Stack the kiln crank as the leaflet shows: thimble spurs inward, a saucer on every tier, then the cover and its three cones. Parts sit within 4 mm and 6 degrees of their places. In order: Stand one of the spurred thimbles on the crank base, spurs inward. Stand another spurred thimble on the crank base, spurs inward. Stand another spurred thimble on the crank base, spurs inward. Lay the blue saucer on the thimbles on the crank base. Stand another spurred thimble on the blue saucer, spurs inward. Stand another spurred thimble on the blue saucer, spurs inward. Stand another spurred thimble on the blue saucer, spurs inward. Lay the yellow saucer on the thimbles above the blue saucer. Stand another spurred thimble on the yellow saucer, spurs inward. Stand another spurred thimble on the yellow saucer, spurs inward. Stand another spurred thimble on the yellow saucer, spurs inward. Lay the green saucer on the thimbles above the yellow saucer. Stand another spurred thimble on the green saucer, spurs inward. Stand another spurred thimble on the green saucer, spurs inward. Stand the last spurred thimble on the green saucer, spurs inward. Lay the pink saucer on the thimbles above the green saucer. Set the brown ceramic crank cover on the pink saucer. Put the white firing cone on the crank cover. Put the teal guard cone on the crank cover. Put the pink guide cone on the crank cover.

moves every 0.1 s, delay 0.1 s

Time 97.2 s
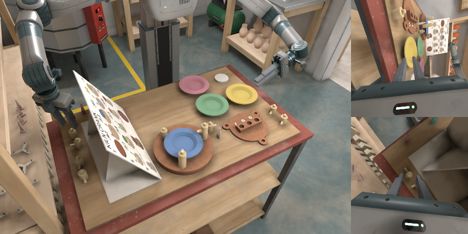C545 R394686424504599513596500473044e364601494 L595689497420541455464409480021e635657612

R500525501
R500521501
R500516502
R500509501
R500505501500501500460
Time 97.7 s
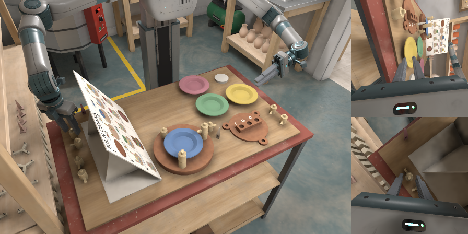C545 R394695424504599513596500473044e365603493 L595689497420541455464409480021e636657612

R501501501500501500460
R501500501500500500471
hold
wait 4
R501491501
R501481501500501500500
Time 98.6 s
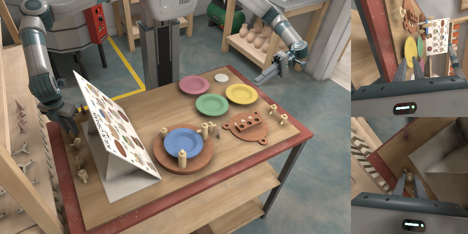C545 R394696424503599513596500473026e366603493 L595689497420541455465409480021e635657612

R503464501500506500500
R505450502500511500500
R509439502500518500500
R511432502500523500500
R513428501500527500500e498482504
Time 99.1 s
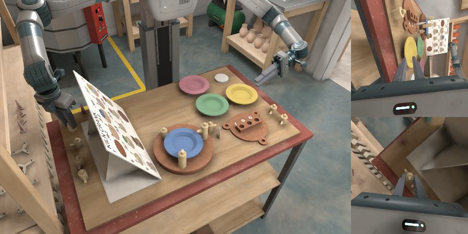C545 R396680424505599512592500460026e363599496 L595689497420541455464409480021e636657612

R513427501500528500500e499481502
R514426501500529500500
R513427502501529500500
R513427502501529500500
R514427501500528500500
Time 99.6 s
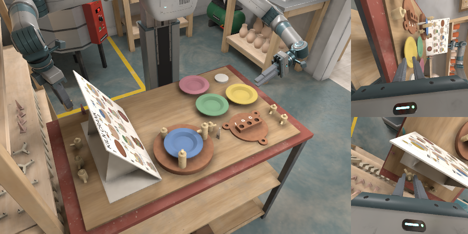C545 R401651424509599509569500428026e362592497 L595689497420541455465409480021e636657612

R515429501500528500500
R519433501500528500500
R533449501500529500500
R547467501500529500500e517484486
R561484501500529500500
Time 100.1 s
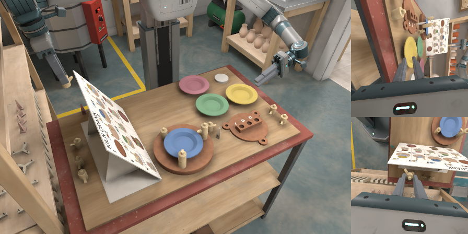C545 R409626424512599504536500407026e366585493 L595689497420541455464409480021e636657612

R568493501500528499500
R572497501500528499500
R573498501500529499500
R574499502500529499500
R574499502500529499500e536488476
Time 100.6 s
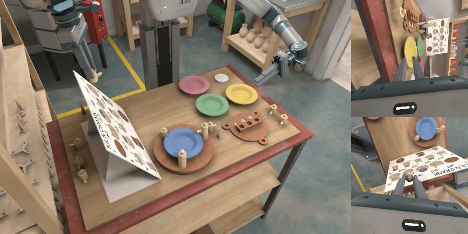C545 R436623424512599500497500400026e376581485 L595689497420541455464409480021e636657612

R574499501500529499500e539488476
R572499501499529499500e541486477
R569503501499529499500
R564509501499529499500
R551525501500529499500
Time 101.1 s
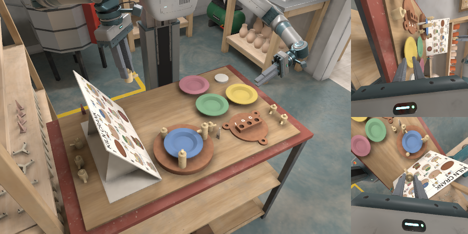C545 R465624424512599494458499409026e392577476 L595689497420541455465409480021e636657612

R536543501500529499500
R524558501500529499500
R517566501499528499500
R515569501500528499500e512525491
R514570501500528500500e514525491
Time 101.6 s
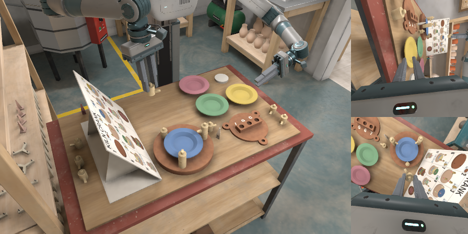C545 R479643424509599490426500433026e399584472 L595689497420541455465409480021e636657612

R514569501500528500500e518526490
R513566501499527500500e518525491
R510551501499521500500
R506534501499514499500
R503518501499508499500
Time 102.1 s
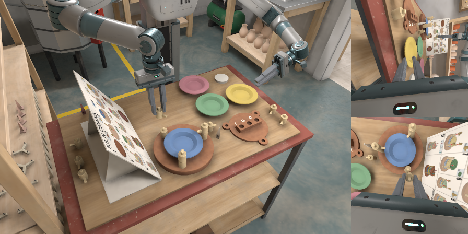C545 R484669423504599487407499463026e405592469 L595689497420541455465409480021e636657612

R501510501500505499500
R501505501500503500500
hold
R500501501
R500500501
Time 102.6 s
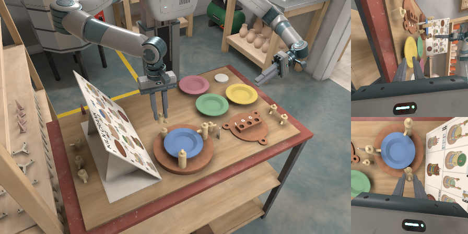C545 R485673423504599487405500469026e405594469 L595689497420541455465409480021e636657612

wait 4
R499499501
hold
hold
R502501496
R504504492
R506507489
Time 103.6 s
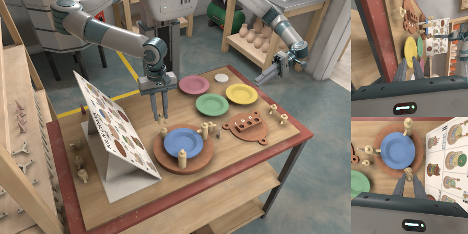C545 R485674422504599487405500469026e406594468 L595689497420541455465409480021e636657612

R505508490
R503508494
R502507497
R500507500
R500508500
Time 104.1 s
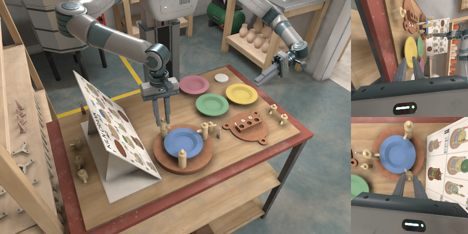C545 R487677419504599487405500469026e409596467 L595689497420541455465409480021e636657612

R499509501
R499509501
R499506501
hold
hold
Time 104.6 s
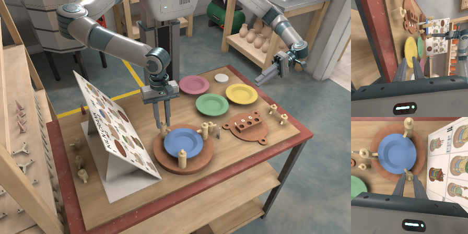C545 R487680420504599487405500469026e409597467 L595689497420540455465409480021e636657612

R499501500500500500518
hold
hold
hold
R500496502 L500499501
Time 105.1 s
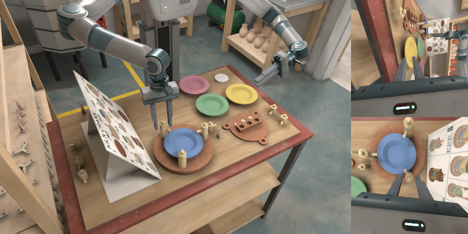C545 R487681419504599487405500469044e409598467 L595689497420540455465409480021e636657612

R500489502 L500505499
R498479502 L500511497
R489468504 L498515496
R478461507 L495516496
R463457511e467479513 L490512495
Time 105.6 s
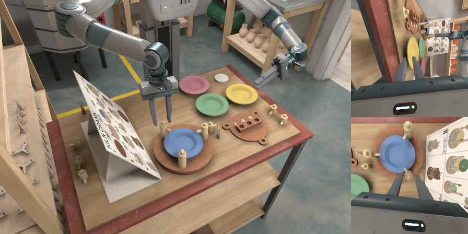C545 R484673420504599487405500469044e406594468 L595694496420540455465408480021e634659610

R452456515 L485508494
R445456517 L484503493
R443456517 L485501493
R448453513501501500500 L490500495
R455448508502503500500 L494500498501500500479
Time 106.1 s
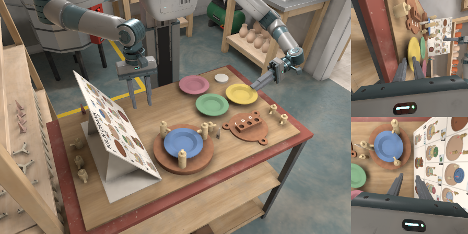C545 R464655426505599487405500469044e387587478 L589696493420540455465409480021e632661608

R465441500502506501500 L497499499
R474436493503509501500 L498499500
R477438485503510501500
R474445479503511501500e509479498
R466462470503511501500e508485498
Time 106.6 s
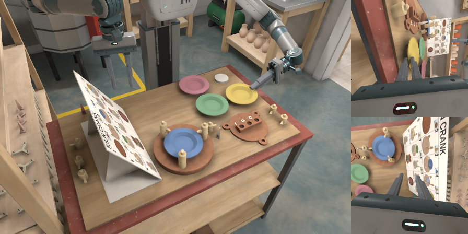C545 R452632422503599489402501480044e383580481 L589695493419539456466408480010e632661607

R457478462502511501500e508490497
R450491456502511501500e509494496
R446497452502511501500e512497494
R445498451502511501500
R446499451502511501500
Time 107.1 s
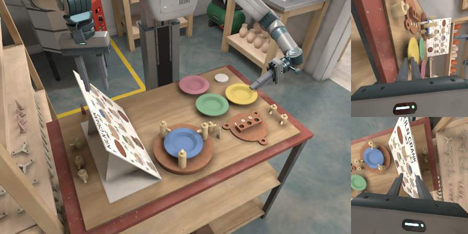C545 R433626405501600494400501495044e387577479 L589695493419539455466408480010e632661607

R448502453501511501500
R451507456501511501500
R460523465501511501500
R470541475501511501500
R479558483501511501500
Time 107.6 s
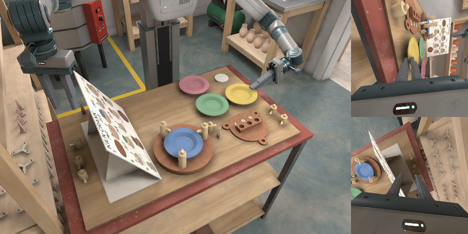C545 R416632388501600497401501510044e398579473 L589695493419539455466408481010e632661607

R484567487501511501500
R487570491501511501500
R488570494501511501500
R488563507501508501500
R488556522501506500500
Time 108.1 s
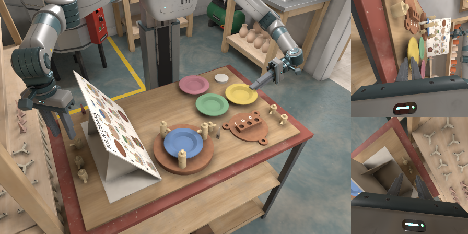C545 R410660384500600500403500525044e402592470 L589695493419539456466408481010e632661607

R486548538
R486544550
R486541557
R487540559e444508537
R490533551e457505532 L500503501501500498500
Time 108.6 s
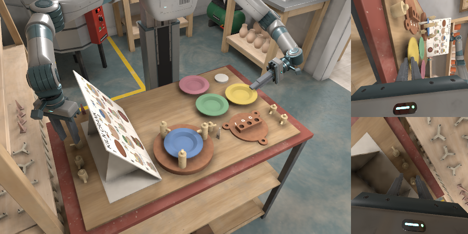C545 R404678402499600500404499528044e378599483 L589695493420539455466408480010e632661607

R493524539e472504522
R496514524
hold
hold
hold
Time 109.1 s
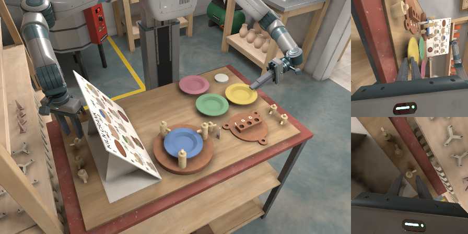C545 R402685412500600500404500527044e370600489 L589695493419539455466408481010e631661607

hold
L500494501498500503500
L500485501496500508500
L500474502493500514500
L504467503491500516500e494509503
L516462506491499514500e499502504
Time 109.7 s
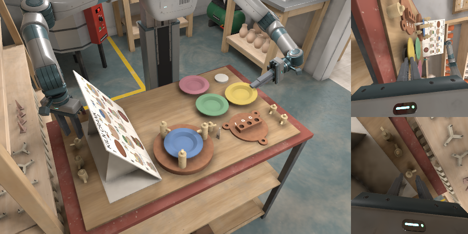C545 R402685412500600500404500528044e370600489 L588690492416528454476404486005e629664608

R501498502 L528459509493499511500
L535458508
L531460504498499504500
L510466490499498502500
L485472476499496501500
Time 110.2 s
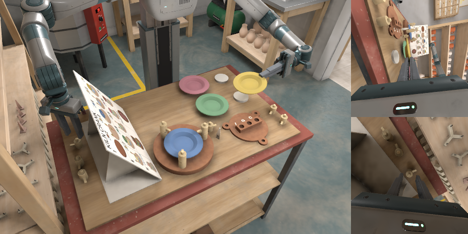C545 R402685412500600500404500527044e370600489 L598675494414515451487401492005e633660609

L464476464499494501500
L453478459499494501500e491505477
L449482456499493501500
L448485455499493500500
L447490455499493501500
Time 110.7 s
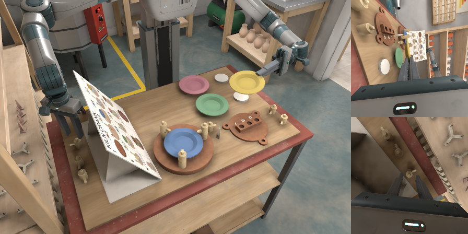C545 R402685412500600500404500528044e370600489 L584666479418515445488401491005e630661600

L447493455499494501500
L446496454499494501500
L445497454499494500500e477505460
L445498454499493500500e476503459
L446498455500493500500e475501458
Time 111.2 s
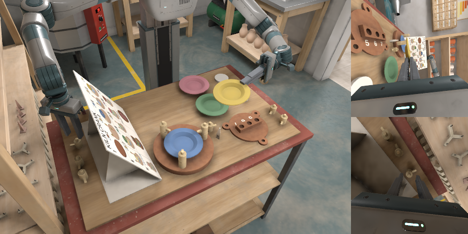C545 R402685412500600500404500527044e370600489 L563665460423515438489401491005e621664585

L446498455500493501500e472500457
L446498454499493501500e470499455
L446498454499493501500
L446499454499493500500
L446499454499493500500
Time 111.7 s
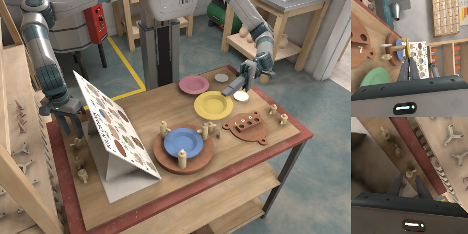C545 R402685412500600500404500527044e370600489 L541665441430514430490401490005e611663568

L446500455500494500500
L446501455500494500500
L449501458500494500500
L460501468499495500500e463491467
L473499479499496500500e474493478
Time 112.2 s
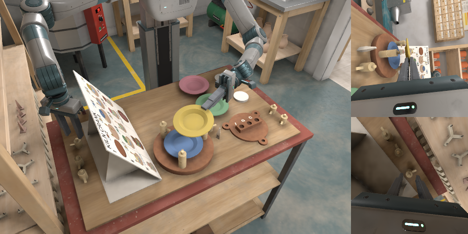C545 R402685412500600500404500528044e370600489 L520666422436515425491401488005e595660551

L485499489e483496487
L492499495e488499492
L496498498
hold
L499498501
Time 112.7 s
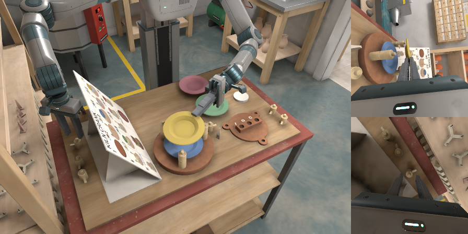C545 R402685412500600500404500527044e370600489 L515666418438515423491401489005e591658548

hold
L499497502499499501500
hold
hold
hold
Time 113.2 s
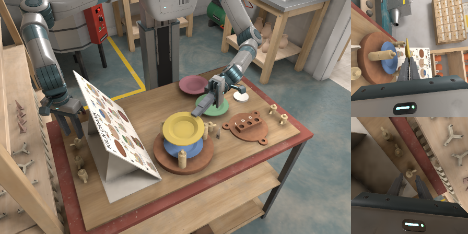C545 R402685412500600500404500528044e370600489 L515666417438514423491401489005e591658548

hold
hold
hold
L500496504
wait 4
L501500504499501500500
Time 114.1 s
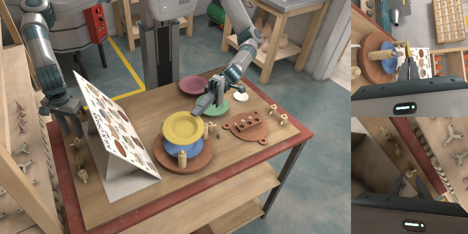C545 R402685412500600500404500527044e370600489 L515666418438514423491401489005e591658548

L502503506
L503509506499501501500
L502513505
L501516503
L500517502
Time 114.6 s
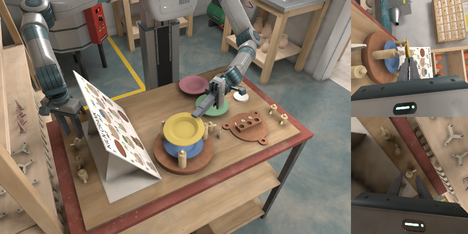C545 R402685412500600500404500527044e370600489 L515670419437514423491401489005e589662550

L500515502
L499514503
L500509502
L500506502500500500510
L500502502500500500509
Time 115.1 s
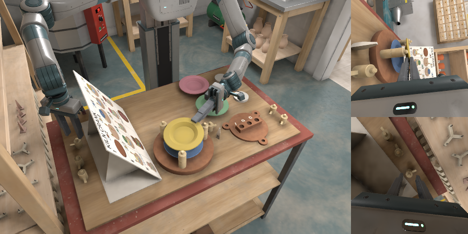C545 R402685412500600500404500528044e370600489 L515676419437514423492401489015e586666552

L501501502
L500502502501500499500
L501505502502500498500
L501506501502500498500
L501507501503500498500
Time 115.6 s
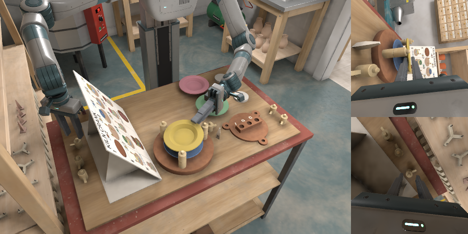C545 R402685412500600500404500527044e370600489 L515678419437516424490401488014e586665551

L500507502503500498500
L500506502502500498500
L500505502502500498500
L500503502
L500501502
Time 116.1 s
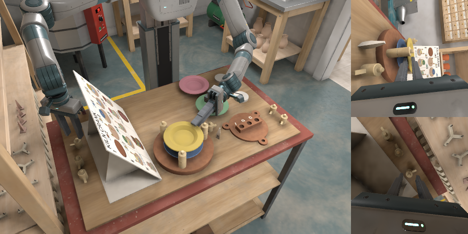C545 R402685412500600500404500527044e370600489 L515681419438520424487402484014e587664550

hold
hold
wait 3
R501506502 L503498505500499500500
R502515502 L506498509e511496503
R501522502 L511495514e519495507
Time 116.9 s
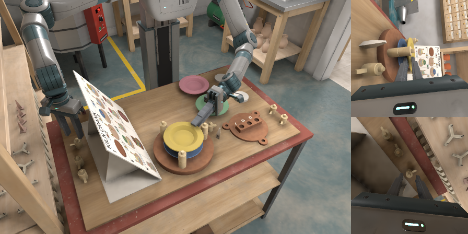C545 R402687412500600500404500528044e370600489 L516681420438520424487402484014e588664551

R501524502 L515493519500500499500e525495510
R501520501 L522489527501503499500
R501515501 L528488535502507498503
R500509501 L535490543503512497500
R500504502499500500460 L539493549504517496500
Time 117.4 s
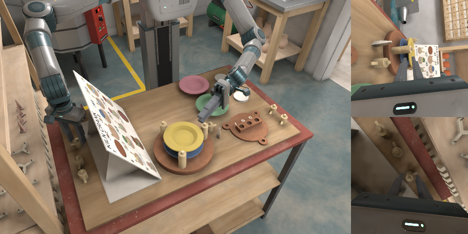C545 R402695412500600500404500527044e371603488 L525678430435523428484403483017e601662558

R500502502499500500460 L542497553504520496500
R500501502500500500473 L543498555504521496500
L544499556504521496500
L544500555503521495504e528487519
L544505554503521495500e525486516
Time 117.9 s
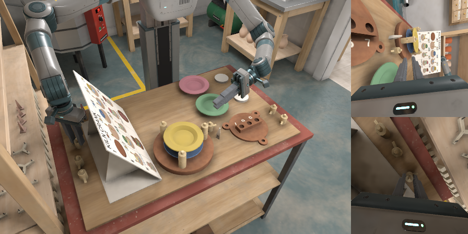C545 R402696412500600500404500527026e371603488 L542679451421532448473405483021e615659569

L543511553503521495500e521486512
L541520550503521495500
L538526546502520495500
L530524537502517496500
L521517527501512497500
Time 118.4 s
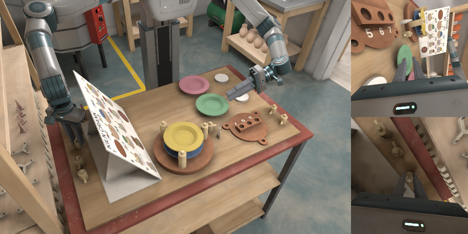C545 R402696412500600500404500528026e371603488 L558686469413540472462408488021e621656574

L511509516
L505504508
hold
L501500502500501500500
hold
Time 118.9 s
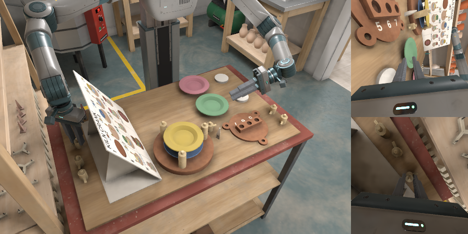C545 R402696412500600500404500528026e372603488 L561689473412541477460409490021e622655574

L500499501
hold
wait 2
L500500500
L500501499
hold
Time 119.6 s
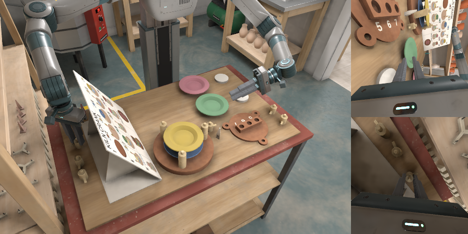C545 R402696412500600500404500528026e372603488 L561689473412541477460409490021e621655573

hold
hold
R500491501
R501481499
R504469490
R507461479
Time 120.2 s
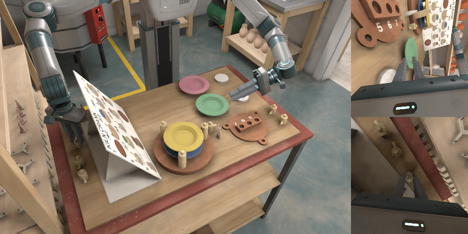C545 R402693411500600500404500528026e371602488 L561690472412541477460409490021e621655573

R510457464
R512456453
R514457448499500501500
R514458448
R515454455
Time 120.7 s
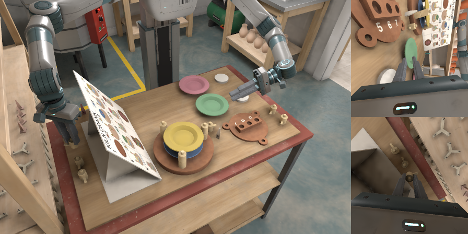C545 R406677395501600501404501527026e388598476 L561690472412541477460409490021e621655573

R515448465499499501500
R516440479499498501500
R516434493
R516429502499497501500
R515428507
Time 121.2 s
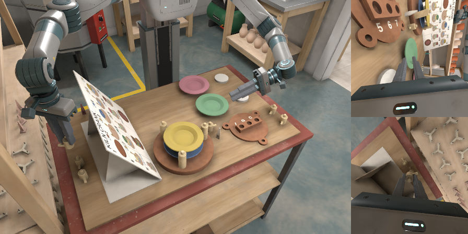C545 R413655384500600500403500526026e404589469 L561690472412541477460409490021e621655573

R515427508500497500500
R516428508501497500500
R520432509501497500500
R524438511
R536454516500497500500
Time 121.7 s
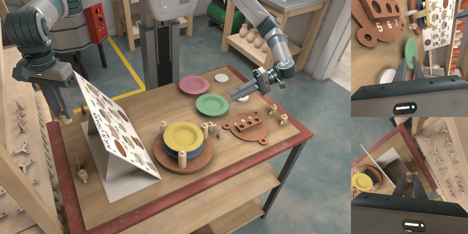C545 R419627386500600500402500522026e410575470 L561690472412541477460409490021e621655573

R549471521500497500500e503484503
R560487524500497500500
R566494526500497500500
R569498527501497499500
R571499527501497499500
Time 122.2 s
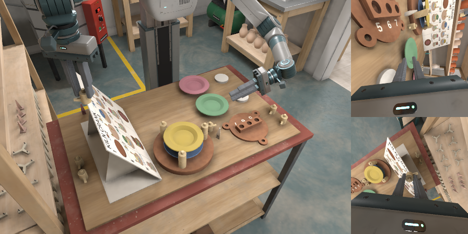C545 R439618393499600499402499518026e409571471 L561689472412541477460409490021e621655573

R571499528501497499500
R571499527
R570499527500497499500
R569500527
R567503526500497499500
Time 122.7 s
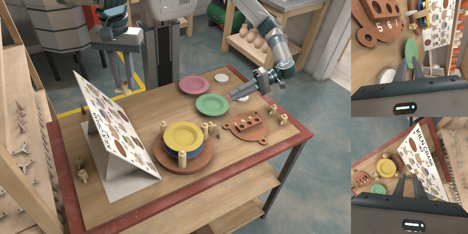C545 R467618403500600500401500514026e417570469 L561689472412541477460409490021e621655573

R564508525500497499500
R555523522501497500500
R544540518501497500500e522516493
R536554514
R531560512500497499500
